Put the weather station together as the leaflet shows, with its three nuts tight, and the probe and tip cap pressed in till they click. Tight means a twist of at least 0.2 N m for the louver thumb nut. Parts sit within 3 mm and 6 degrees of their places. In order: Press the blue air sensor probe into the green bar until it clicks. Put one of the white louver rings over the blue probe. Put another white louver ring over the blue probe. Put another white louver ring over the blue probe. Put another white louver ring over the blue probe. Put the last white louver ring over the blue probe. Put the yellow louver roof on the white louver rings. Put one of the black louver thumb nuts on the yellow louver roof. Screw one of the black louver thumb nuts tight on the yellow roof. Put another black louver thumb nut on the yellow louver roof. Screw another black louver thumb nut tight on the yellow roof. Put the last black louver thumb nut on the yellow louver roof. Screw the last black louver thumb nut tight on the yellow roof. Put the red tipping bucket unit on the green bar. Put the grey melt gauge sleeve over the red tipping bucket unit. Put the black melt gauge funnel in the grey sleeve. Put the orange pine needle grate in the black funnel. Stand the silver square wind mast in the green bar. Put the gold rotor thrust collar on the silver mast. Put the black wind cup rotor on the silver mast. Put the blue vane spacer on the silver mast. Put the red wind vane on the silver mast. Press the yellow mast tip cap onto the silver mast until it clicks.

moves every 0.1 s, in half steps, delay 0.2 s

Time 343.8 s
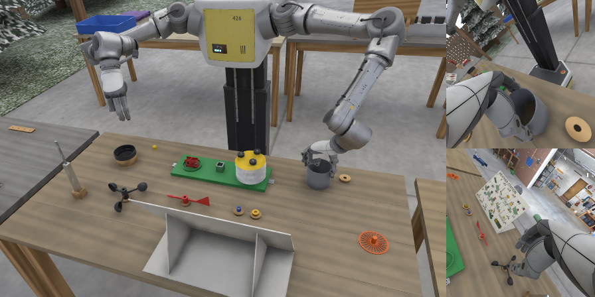C536 R413633486500600500519500402033t515526634i525575635m507575635r489544571e364610583 L581696473501600500569500428085t510499633i526399635m507397635r489457571e628583503

Lt500489500i500506500r500500497
Lt500489500r500500497
Lt500489500r500499497
Lt500488501r500499497
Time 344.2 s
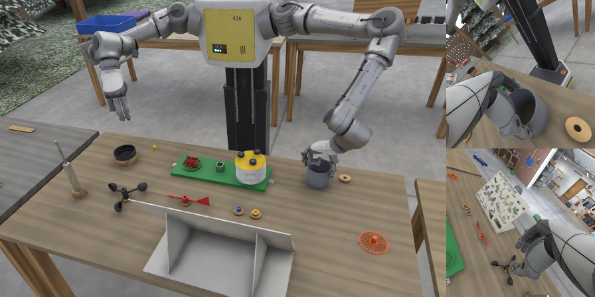C536 R413633486500600500519500402033t515526634i525575635m507575635r489544571e364610583 L581696473501600500569500428084t511498634i526399636m507398635r489457567e628583503

L499496504t500488501r500499497
L499480504t500488501i499505501r500499497
L499460502t500488501
L497434501t500488500r500499499
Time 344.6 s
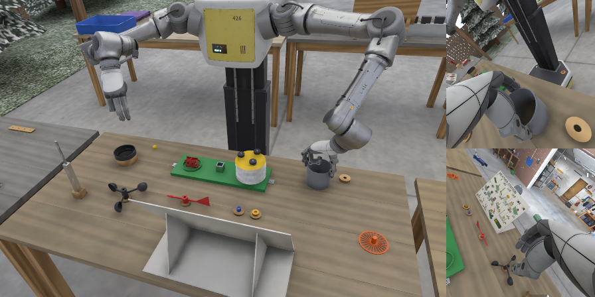C536 R413633486500600500519500402033t515526634i525575635m507575635r489544571e364610583 L581696473501600500569500428084t511498634i526399635m507398635r489456563e628583503

L492414504t500488500r500498499
L483398507t500488500e513450523
L474394510t500488500e510450522
L456396513t500488500e502458513
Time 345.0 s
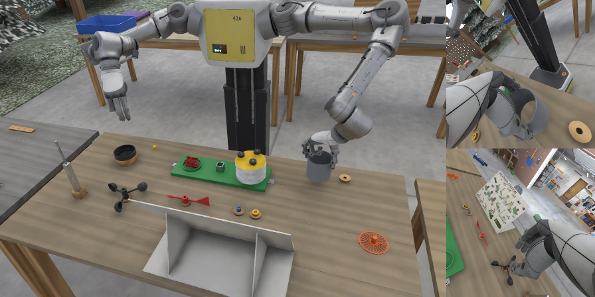C536 R413633486500600501519500402033t515526634i525575635m507575635r489544571e364610583 L580684473501600500569499428084t511498634i526399636m507398635r489454561e631577507

L440406516t500488500e498466508
L424422522t500489501e487476494
L410442525t500489501e478482482
L398462528t500488501e464488467
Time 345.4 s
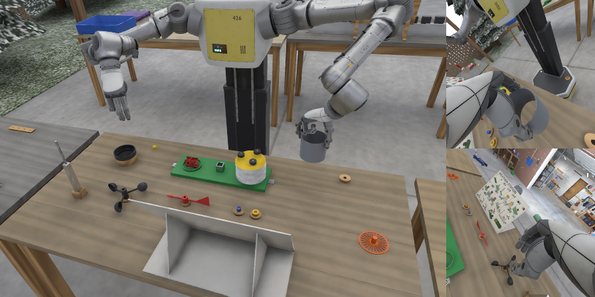C536 R413633486500600500519500402033t515526634i525575635m507575635r489544571e364610583 L572663475501600499569499428083t511498633i526399636m507398635r489453560e633567512

L394478529t500488500m500506500e455492458
L390490529t500488500e446498451
L389496531t500488500e441500449
L389500531t500488500e433504447
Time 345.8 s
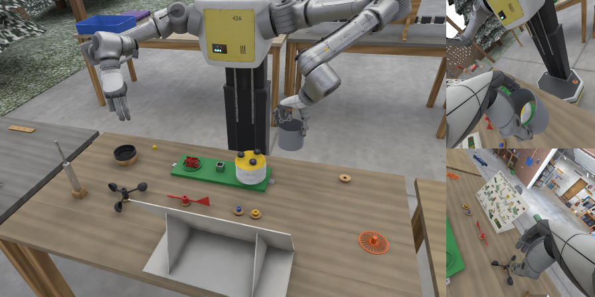C536 R413634486500600501519501402033t515526634i525575635m507575635r489544571e364610583 L552654481501600500569499428084t511498634i526399636m507398635r489453560e627564507

L389500531t500488500e428498449
L389500531499500504500t500488501e419498451
L389500531t500489501e416500454
L389498531t500488501e409502456
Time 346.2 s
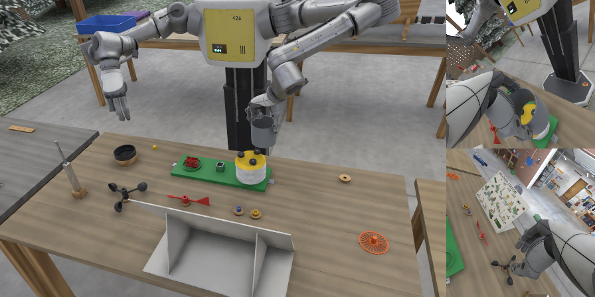C536 R413633486500600501519500402033t515526634i525575635m507575635r489544571e364610583 L528654487502600500569499428083t511498633i526399636m507398635r489453560e613563496

L390498529t500488500e406504459
L390500529t500488500e400504464
L390502529t500488500e399506469
L390504529t500488500e392504476
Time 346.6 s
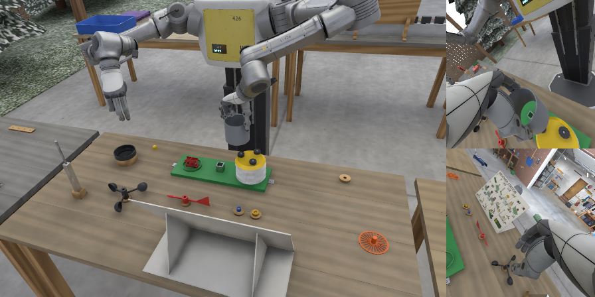C536 R413633486500600500519500402033t515526634i525575635m507575635r489544571e364610583 L505654493501600500569499428084t511498634i526399636m507398635r489453560e595562487

L391510530t499488500e395510481
L394522529t499489501e394520484
L401536527t499488501e394530489
L417554523t499488501e406542493
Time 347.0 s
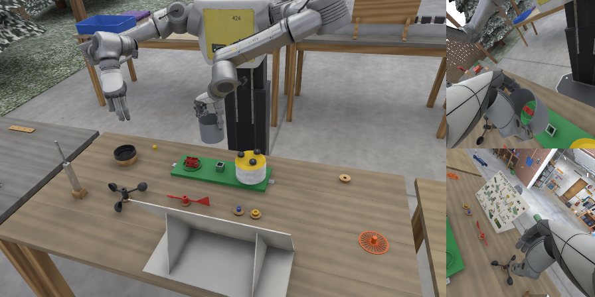C536 R412634486500600500519500402033t515526634i525575635m507575635r489544571e364610583 L482655499501600500569499428083t511498633i526399636m507398635r489453560e573562482

L433572518t499488500e420554495
L456586513t499488500e436564496
L477594507t499488500e457568497
L492586504t499488500e472564497
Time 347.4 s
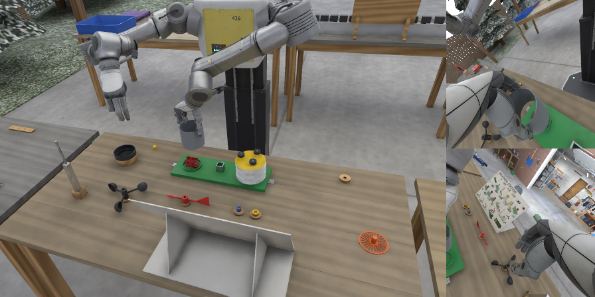C536 R412634486500600500519500402033t515526634i525575635m507575635r489544571e364610583 L463665503501600500569499428084t511498634i526399636m507398635r489453560e552569481

L499572502t499488500e482556498
L502552501t499488500e492542499
L504532501t499488500e492530499
L504514501t499488500
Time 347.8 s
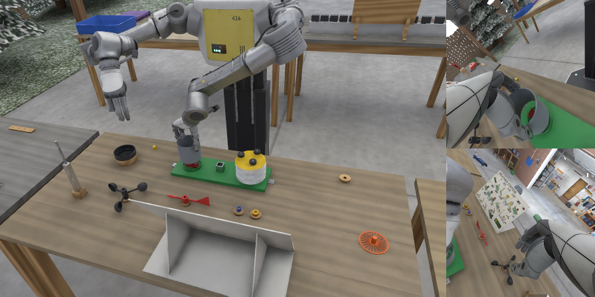C536 R412634486500600500519500402033t515526634i525575635m507575635r489544571e364610583 L459683504501600500569500428083t511498633i526399636m507398635r489453560e545581480

Lt499488501
L502498501t499488501
Lt499488501
Lt499488500
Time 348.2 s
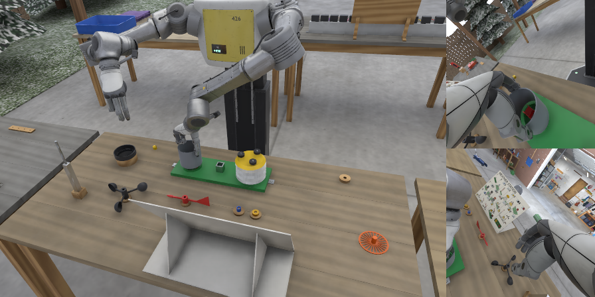C536 R412634486500600500519500402033t515526634i525575635m507575635r489544571e364610583 L459688504500600500569500428084t511498633i526399636m507398635r489453560e544584480

Lt499488500
L504498501t499488500
L506498502t499488500
Lt499488500
L504498501t499488500i500505500
Lt499488500
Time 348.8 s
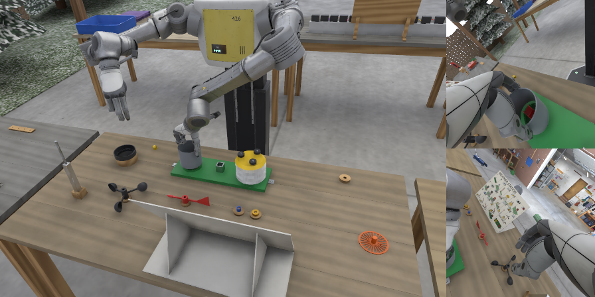C536 R412634486500600500519500402033t515526634i525575635m507575635r489544571e364610583 L460688504500600500569500428083t511498634i526399636m507398635r489453560e544584480

Lt499488500
L502500501t499488501
L502506501502500501500t499488501
L502510501t499488501
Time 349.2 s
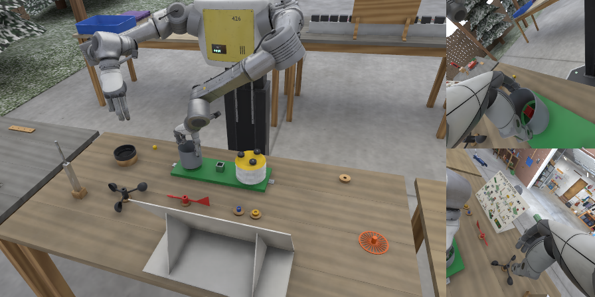C536 R412634486500600500519500402033t515526634i525575635m507575635r489544571e364610583 L460688504500600500569500428083t511498633i526399635m507398635r489453560e544584480

L503512503t499488500
L501510503t499488500
L502508501t499488500
L504508501t499488500
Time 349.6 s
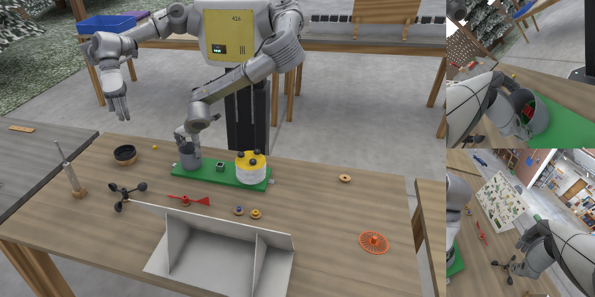C536 R412634486500600500519500402033t515526634i525575635m507575635r489544571e364610583 L460690504500600501569501428084t511498634i526399635m507398635r489453560e545587480

L504508501t499488501
L504506501t499488501
Lt499488501
Lt499488500
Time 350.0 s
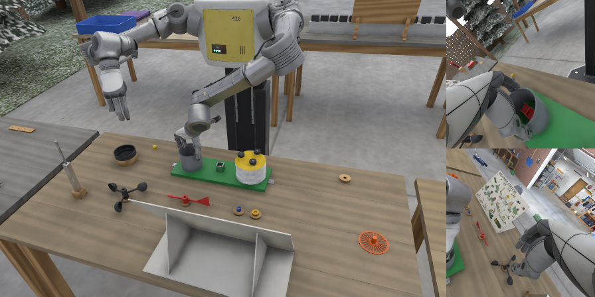C536 R412634486500600500519500402033t515526634i525575635m507575635r489544571e364610583 L460692504500600501569501428083t511498634i526399635m507398635r489453560e544589480

L501500503t499488500
Lt499488500
R501504504t500497500i500503500m500504500 Lt499494500i500503500m500503500
R496514513500498500500t499494500i500507500m500507500 Lt500500501i499500500m500500501
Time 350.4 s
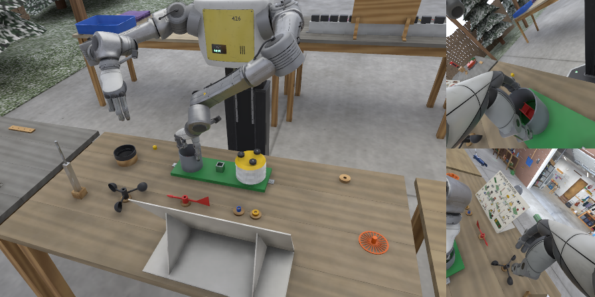C536 R412634486500600500519500402033t515526634i525575635m507575635r489544571e364610583 L460692504500600501569500428083t511498634i526399635m507398635r489453560e544589480

R488532525500496500500t499491500i500510500m500510500 Lt500501500i500499500m500499500
R480548536500494500500t498489500i500510500m500510500
R473562544498492499500t498489500i500510500m500511500 Lt500501500i500499500m500499500
R469572551497492501500t498489500i500511500m500511500 Li500498500m500499500
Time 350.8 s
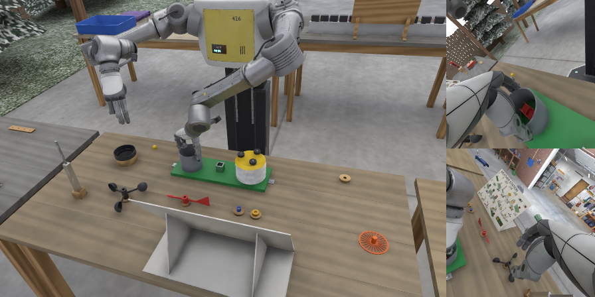C536 R410639489500600501520500402049t513519634i525584635m507584636r489544571e363611587 L460693504500600501569500428087t510500634i526398635m507397635r489453560e544589480

R465578556499492502500t498489499i500511500m500511500 Lt499505500i500495500m500495500
R467580557502492501500t498489499i500511500m500510500 Lt499507500i500492500m500492500r500502505
R465580556500492500500t498489500i500510500m500510500 L504490501t499508499i500493500m500493500r500501505
R465580556500492500500t498489500i500510500m500511500 L504472501r500501506
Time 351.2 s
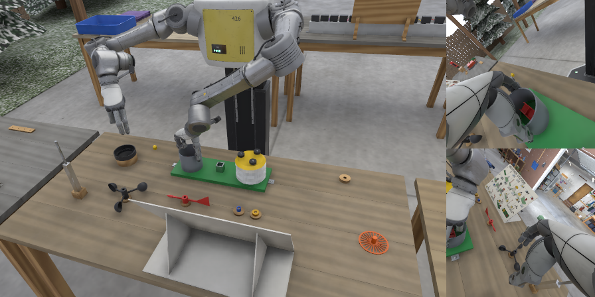C536 R403654500500600500526500404077t511505634i525598636m507598636r489544571e361616602 L460693504500600501569501428094t510504634i526393635m507393635r489453560e544589480

R465580556500492500500t499491499i500508500m500510500 L502454501r500501505e504470499
R466578554500492500500i500506500 L504440499500496500500r500501505e506456500
R468576555500492500500 L516438488500492500500r500502504
R469572551500492500500 L538446468500484500500
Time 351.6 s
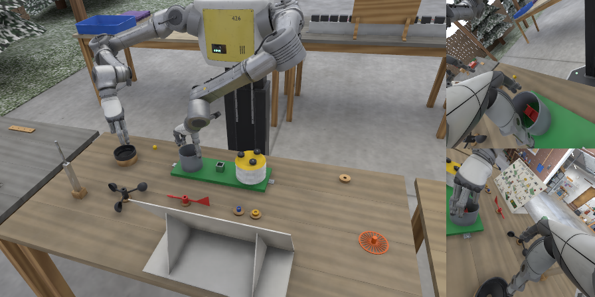C536 R395672511500600500532500405103t509491633i526611635m507611636r489544571e360618618 L460686504500600501570501428104t509510633i526388635m507388635r489455568e545585480

R473564544502494501500 L560464446500476500500
R480552536501496503500 L575484430500472500500e579480496
R487538527499496502500 L583498424500470500500e578490498
R489526520 L584506422501470498500e577494502
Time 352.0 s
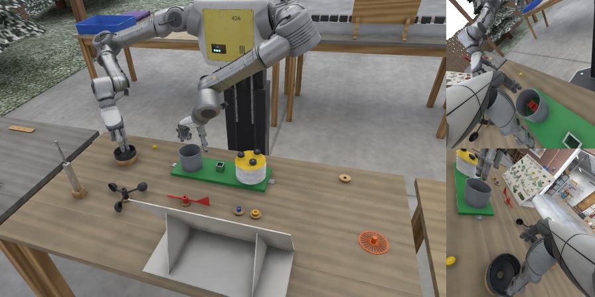C536 R388687521500600500537500407104t509490633i525611635m507612636r489544571e361618628 L468676495500600500579500438104t509510633i526388635m507388635r489457571e555575480

R494514513500498500500 L584508422500470500500e572500504
L584508422500470500500
L582506422500470500500
L584506422498470499500
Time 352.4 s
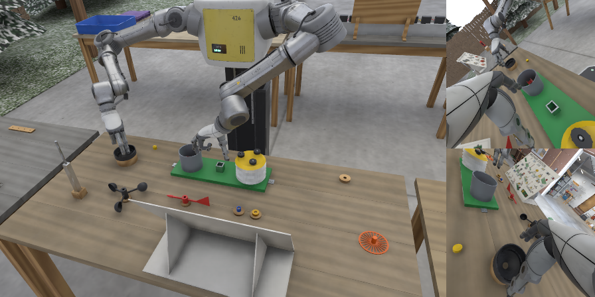C536 R386692525500600499539499408104t509490633i525611635m507612636r489544571e362618631 L486678479499600501590501457104t509510633i526388635m507388635r489457571e572572480

L583506424498470499500e558510510
L579506425498472499500e547506511
L572506433498474499500
L560506444501478498500
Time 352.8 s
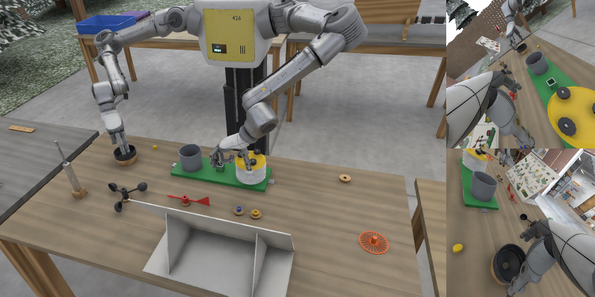C536 R386691525500600500539500408104t509490633i525611635m507612636r489544571e362618631 L503679462499600500598501478104t509510633i526388635m507388635r489457571e587574482

L545504458501484498500
L530502472498490499500
L519500487498494499500
hold
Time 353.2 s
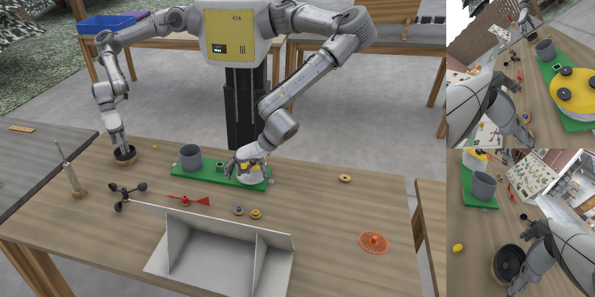C536 R386692525500600500539500408104t509490633i525611635m507612636r489544571e362618631 L514681451500600500600500492104t509510633i526388635m507388635r489457571e595576485

hold
hold
hold
hold
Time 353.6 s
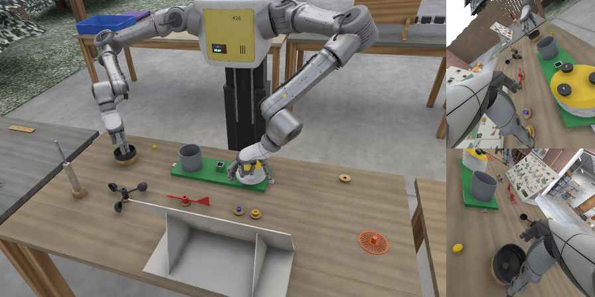C536 R386692525500600500539500408104t509490633i525611635m507612636r489544571e362618631 L516681449500600500600500494104t509510633i526388635m507388635r489457571e597576485

R501514503
R499530502
R499540502500502500500
R502538501
R504528501
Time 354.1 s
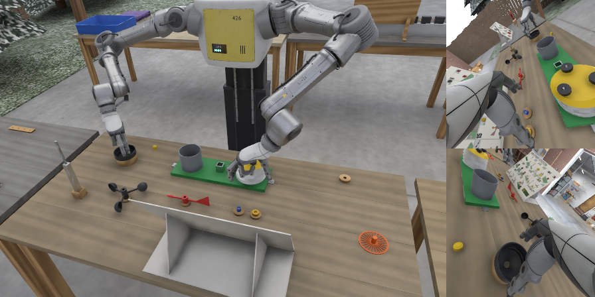C536 R386695525500600500539500408104t509490633i525611635m507612636r489544571e362620631 L516681449500600500600500494104t509510633i526388635m507388635r489457571e597576485

R501516503
R501508503
hold
hold
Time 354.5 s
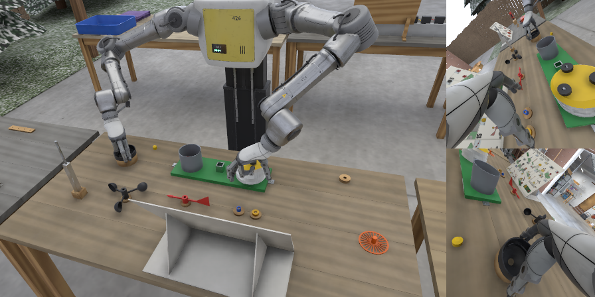C536 R386701525500600500538500408104t509490633i525611635m507612636r489544571e364624631 L516681449500600500600500494104t509510633i526388635m507388635r489457571e597576485

Rt501504501i500499500m500498500
Rt501508501i500496500m500495500
Ri500497500
Rt500500499i500505499m500496500
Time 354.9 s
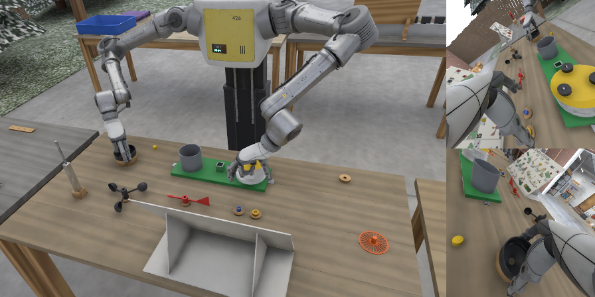C536 R386702525500600500538500408101t509492634i525609636m507611636r489544571e364625631 L516681449500600500600500494104t509510633i526388635m507388635r489457571e597576485

Rt500499500m500496500
Rm500496500
Rm500496500
Rm500496499
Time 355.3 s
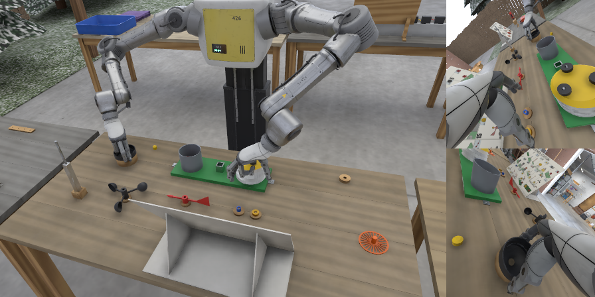C536 R386702525500600500538500408097t509494633i525610636m507605636r489544571e364625631 L516681449500600500600500494104t509510633i526388635m507388635r489457571e597576485

Rm500496499
Rt500503501i500501500m499500500
Rt500507501i500499500m500498500r500500499
Rt500512502i500496501m500496501r500500497
Rt500510501m500494500
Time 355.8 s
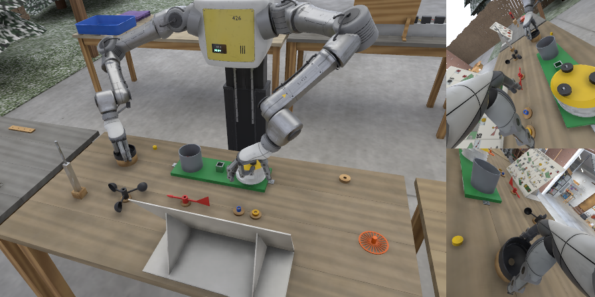C536 R386702525500600500538500408096t509494634i525611635m507602635r489544571e364625631 L516681449500600500600500494104t509510633i526388635m507388635r489457571e597576485

Rt499508501i500497501m500492500r500500497
Rt499507501m500491500r500500497
Rt499507501r500500497
Rt499507501r500501497
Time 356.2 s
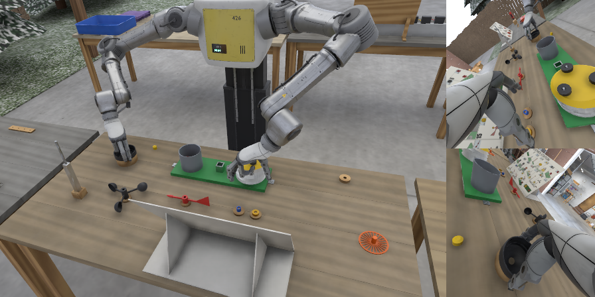C536 R386702525500600500538500408090t510499634i525607636m507604635r489544568e364625631 L516681449500600500600500494104t509510633i526388635m507388635r489457571e597576485

R502496501t499508501r500501497
R502488501t499508501r500501497
R501478503t499508501r500501497
R501472503t499508500
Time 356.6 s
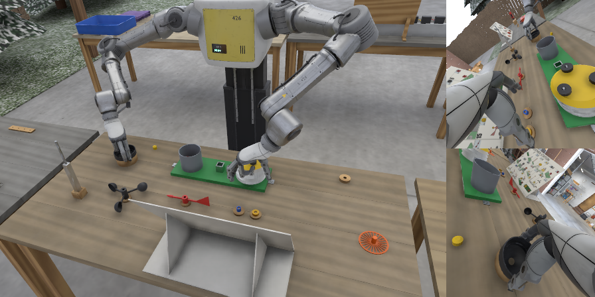C536 R386702525500600500538500408091t510498634i525607637m507603635r489545564e364625631 L516681449500600500600500494104t509510633i526388635m507388635r489457571e597576485

R502470501t498508500r500501498
R502470501t498508501
R504472501t498508501r500501499
R502472501t498508501
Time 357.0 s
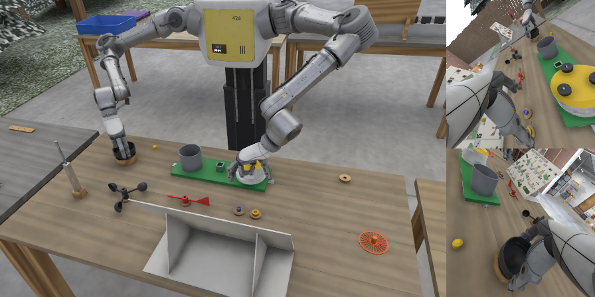C536 R386697525500600500538500408090t510498634i525607637m507603636r489546561e363622631 L516681449500600500600500494104t509510633i526388635m507388635r489457571e597576485

R502470501500498500500t498508501
R511462499500494500500t498508501
R522456497500488500500t498508501
R547454490502482501500t498508501
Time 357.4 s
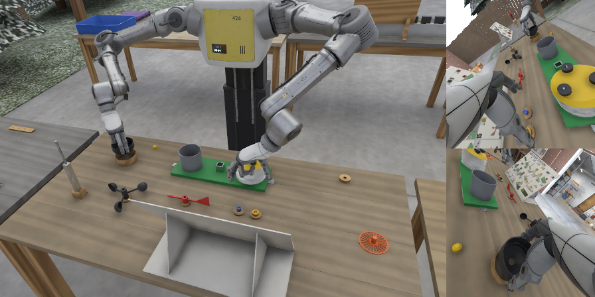C536 R386691525500600500539500408090t510498634i525607637m507603636r489547560e362618631 L516681449500600500600500494104t509510633i526388635m507388635r489457571e597576485

R573454482501476498500t498509500
R592460475501472498500t498509500
R601468474500472500500t497508501
R603472473500470500500t497508501
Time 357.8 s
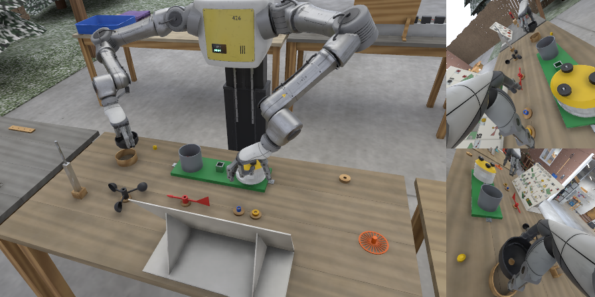C536 R395682522500600500550500413090t510498634i525607637m507602636r489547560e360614627 L516681450500600500600500494104t509510633i526388635m507388635r489457571e597576485

R605474473501470498500t497509501i500498501m500492500
R605474473501470498500t497509500
R605474475500472500500t497509500
R603474474500472500500t497510501
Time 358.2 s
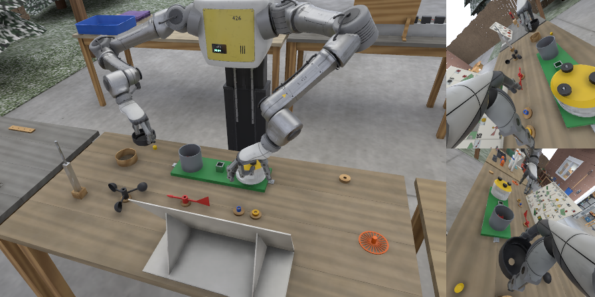C536 R416677516500600500567500426091t510498634i525607637m507602636r489547560e361620613 L516681449500600500600500494104t509510633i526388635m507388635r489457571e597576485

R603476473501470498500t497511501
R605480473501470498500t497511501m501494499
R603484474498472499500t497511501
R589498478498474499500t497512501
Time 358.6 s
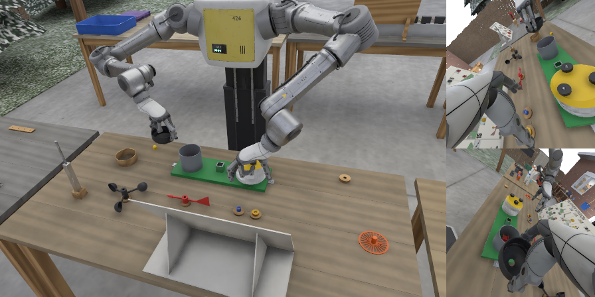C536 R438672510500600501581501442090t510497634i525606637m507601636r489547560e366626594 L516681449500600500600500494104t509510633i526388635m507388635r489457571e597576485

R573516484501478498500t497511501
R545534491501486498500t497511501
R518546497498492499500t497511501
R504540501498496499500t497512501
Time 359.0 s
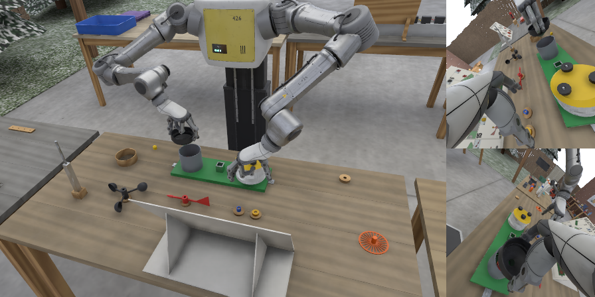C536 R457672505500600501591501458090t510497634i526606637m507601635r489547560e374631577 L516681449500600500600500494104t509510633i526388635m507388635r489457571e597576485

R501528504t497512501
Rt497512501
R499504502t497511501
Rt497511501
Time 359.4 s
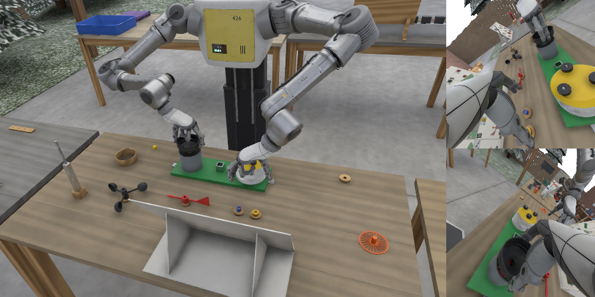C536 R460680505500600501593500462090t510497634i526606637m507601635r489547560e377635576 L516681449500600500600500494104t509510633i526388635m507388635r489457571e597576485

Rt497512501
Rt497512501
Rt497512501
R497498503t497512501
Rt497512501i499500500
Rt497512501
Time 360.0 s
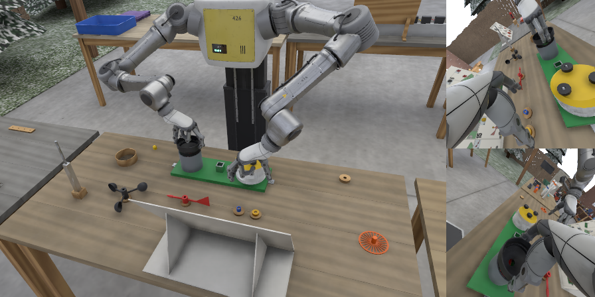C536 R459681505500600501592500462090t510497634i526606637m507601635r489547560e377636577 L516681449500600500600500494104t509510633i526388635m507388635r489457571e597576485

Rt497511501
Rt497510501m500493500
Rt497510501i500498500
Rt497510501
R501498498501500496500t497511501
